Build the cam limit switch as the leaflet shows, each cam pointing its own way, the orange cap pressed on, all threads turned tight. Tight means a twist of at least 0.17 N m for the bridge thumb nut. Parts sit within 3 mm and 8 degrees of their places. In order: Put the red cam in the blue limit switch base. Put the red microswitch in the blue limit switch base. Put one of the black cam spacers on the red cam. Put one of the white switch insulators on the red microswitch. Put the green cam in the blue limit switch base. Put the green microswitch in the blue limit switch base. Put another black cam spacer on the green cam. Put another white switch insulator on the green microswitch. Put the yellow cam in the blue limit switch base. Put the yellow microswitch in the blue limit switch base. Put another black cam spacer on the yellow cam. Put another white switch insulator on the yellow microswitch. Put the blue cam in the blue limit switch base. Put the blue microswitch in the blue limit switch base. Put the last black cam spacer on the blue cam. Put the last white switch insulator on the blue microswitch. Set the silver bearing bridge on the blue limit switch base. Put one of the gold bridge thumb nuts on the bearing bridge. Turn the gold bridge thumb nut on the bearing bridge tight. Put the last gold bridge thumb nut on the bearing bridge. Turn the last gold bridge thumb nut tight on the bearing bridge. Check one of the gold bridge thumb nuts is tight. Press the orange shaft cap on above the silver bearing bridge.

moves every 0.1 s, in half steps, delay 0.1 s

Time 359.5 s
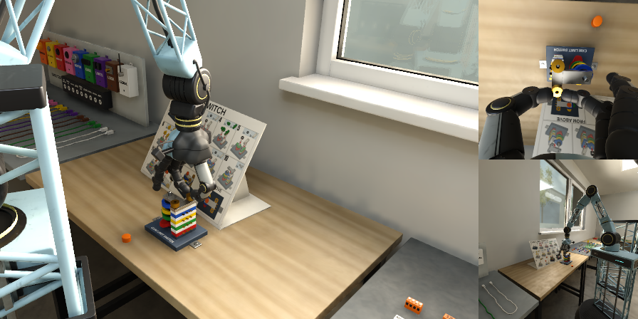C526 R475630473500600500443500582013t500479658i530596675m500515660r470602673e442462421

R498500500500612500500t500502499i500501500m500497499r500501500
R498502500500604500500t500499500m500501500
R500502500500566500500
R500500500t500498500m500501500
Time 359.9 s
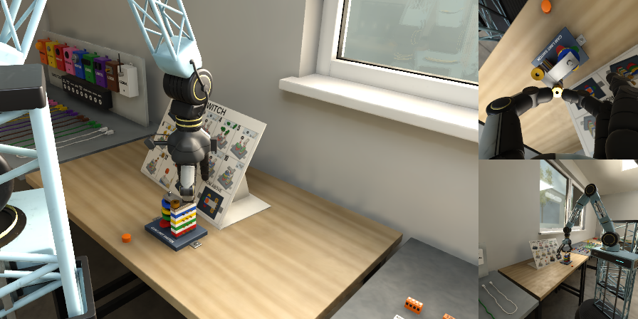C526 R475630473500600500514500599014t500479658i530597675m500516660r470603673e437462426

Rt500498500m500501500
R500500500500500500500t500496500m500504500
Rt500498500i500510494m500505500r500508495
Ri500517490r500513491
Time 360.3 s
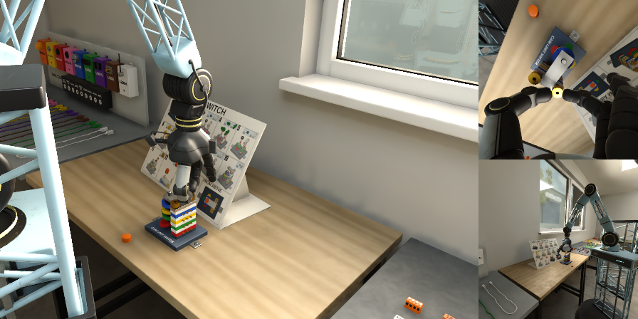C526 R475630473500600500519500598019t500476658i530597675m500519660r470604673e437462426

R500500500500472500500i500520488m500502500r500513491
R498500500500428500500t500501500i500517489r500512491
R498500498500398500500i500511492r500509492e529502471
R498500498500388500500i500505495
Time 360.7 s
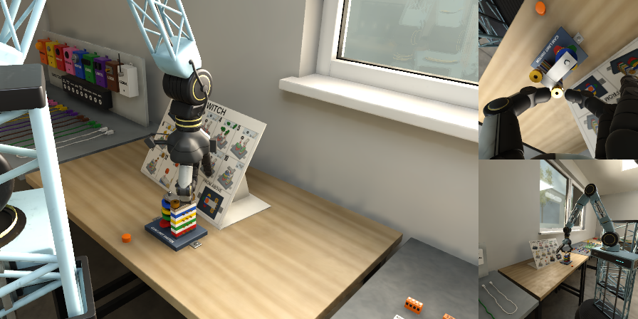C526 R475630473500600500488500599022t500476658i530620661m500521660r470620661e440462424

R498500498500386500500i500503497r500504497
R498500498500386500500
R498500498500388500500
R500500498500388500500
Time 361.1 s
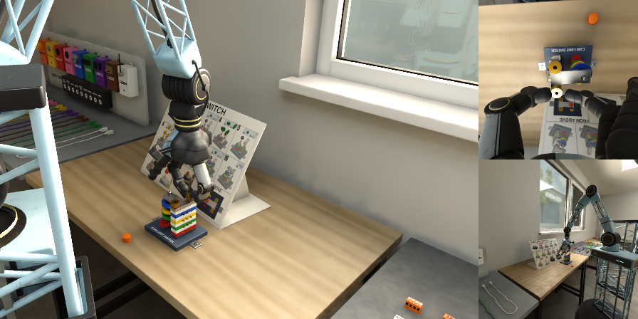C526 R475630472500600500421500561021t500477658i530624657m500521660r470623658e446463418

R500500498500388500500t500502500m500497500
R500500498500388500500t500505500m500495500
R500500498500398500500m500495500
R500500500500434500500t500499500m500495500e527508475
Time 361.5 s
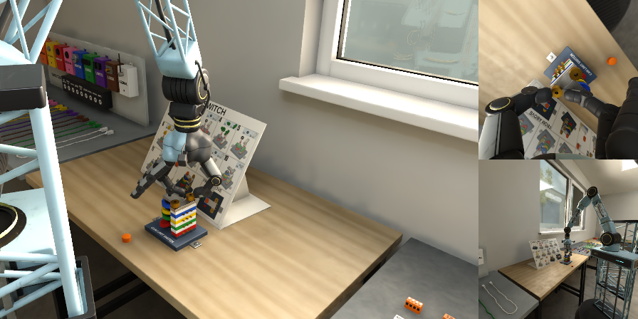C526 R475630472500600500401500487016t500478658i530624657m500518660r470625657e452464412

R498500500t500500499m500499499
Rt500503498i500498502m500496498r500498502
Ri500495505r500494505
Rt500505498i500493506m500495498r500493506
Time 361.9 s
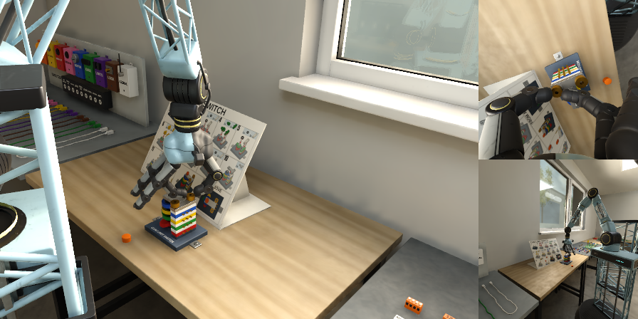C526 R475630472500600500405500468014t500478658i530623658m500515660r470624658e454465410

R498500500500528500500m500494497r500493506
R498500500500568500500t500506497m500493497r500494505
R498500500500600500500t500507497i500497502m500492496
R500500500500610500500i500497502m500492496r500498501
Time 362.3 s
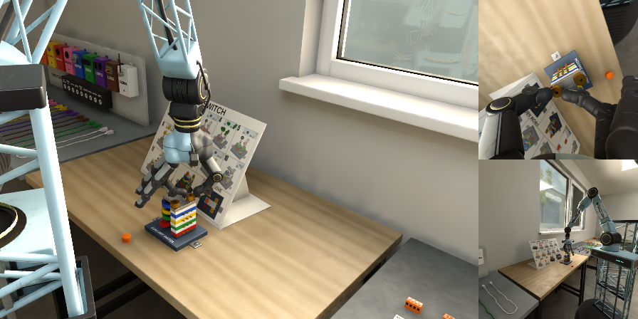C526 R475630472500600500400500497013t500478658i530617663m500515659r470616665e450464414

R500500500500612500500t500508497i500496503m500492496
R498500500500612500500t500508496i500496503m500490495r500498501
R498500498500612500500i500496503r500496503
R500502500500610500500m500488494r500496503
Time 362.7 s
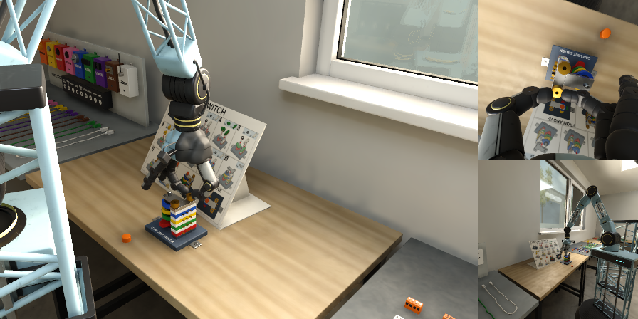C526 R475630472500600500426500568013t500479659i530613667m500516660r470613666e443462420

R500502500500598500500
R502500500500560500500t500509495i500498501m500485492r500497502
hold
R504500498500502500500t500509495i500498501m500484491r500497501
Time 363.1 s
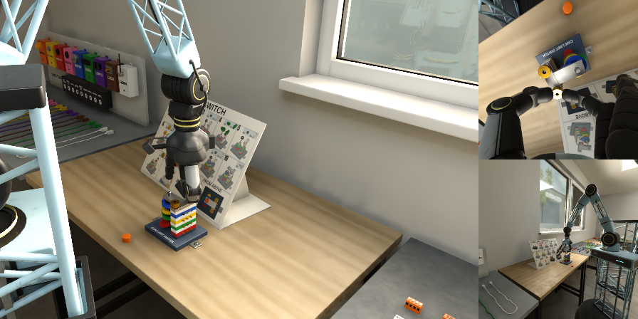C526 R474630472500600500472500596013t500480658i530610668m500516660r470610669e440462423

Rt500510495i500496502r500497501
R504500500500500500500t500510494i500496502m500483490r500497502
R504500500500516500500
R502500500500540500500t500511494i500497502m500481489r500497502
R502500500500558500500
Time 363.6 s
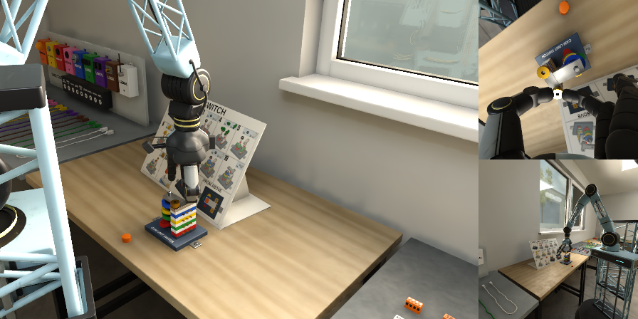C526 R474630472500600500481500598012t500480658i530605671m500516660r470605671e439462424

R502500498500564500500t500510494i500497502m500482489r500498501
R502500498500548500500t500505498i500499500m500491496r500501500
R502498498500524500500t500499500i500502499m500499500r500502499
Rm500500499
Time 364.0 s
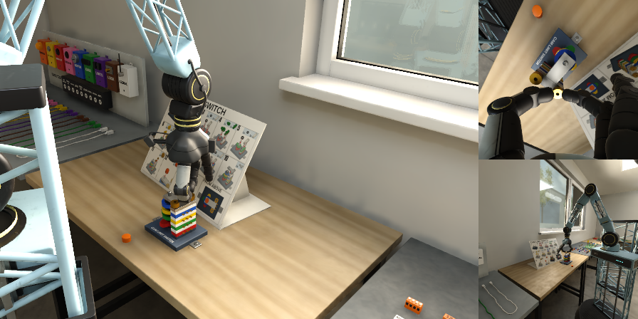C526 R474630473500600500517500599013t500480659i530602672m500517661r470604672e437462426

Rt500499500m500501500
Rt500498500m500501499
R500500498t500497500m500502500
Rt500495500i500503498m500505500r500503498
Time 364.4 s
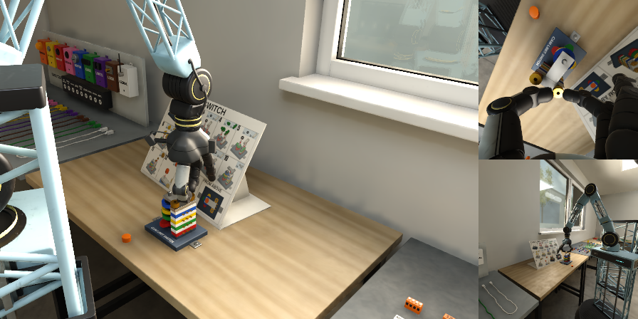C526 R475630472500600500518500598016t500479658i530605671m500518660r470605671e437462426

Rt500497500i500511493m500504500r500511493
Ri500515490r500514490
R500500502500488500500t500501499i500513490m500500499r500513490
R500502502500450500500i500508493r500509493
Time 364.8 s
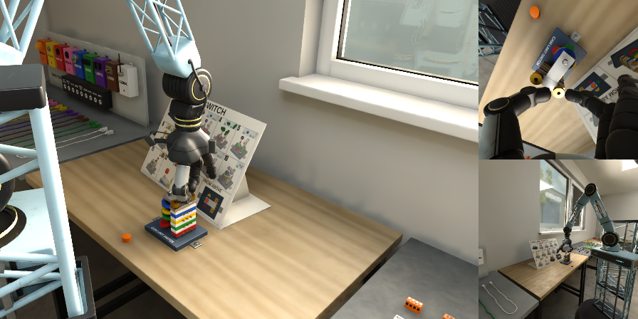C526 R475630472500600500518500598023t500476658i530617663m500522660r470617664e437462426

R498502502500412500500i500505495r500506495
R498502500500392500500
R498500500500390500500i500502498e532502469
R500500498500392500500
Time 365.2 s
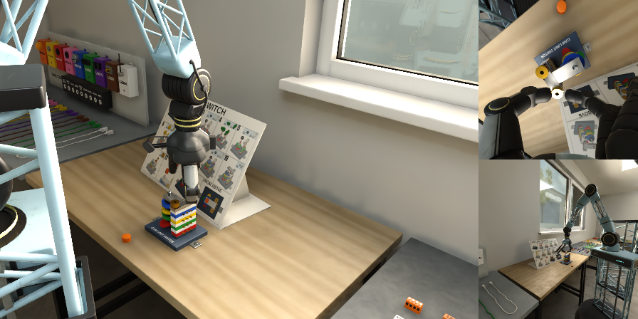C526 R474630472500600500459500591021t500477657i530623658m500521660r470624658e442462422

R500500498500392500500
R498500498500392500500
R498500498500392500500
R500500498500392502500
